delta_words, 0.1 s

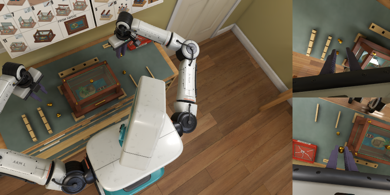R 38 1018 623, 0 100 0, -77 0 -64, 19. L -325 1062 387, 12 99 2, 44 -7 90, 34. Base. Camera 1237, 16 92 35, 99 -17 0

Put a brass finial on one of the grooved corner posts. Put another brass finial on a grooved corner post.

R left 1 up 1 tipaway 0 close 18 L left 12 down 48 near 3 tipnear 3 ccw 21 tipright 9 B500500500
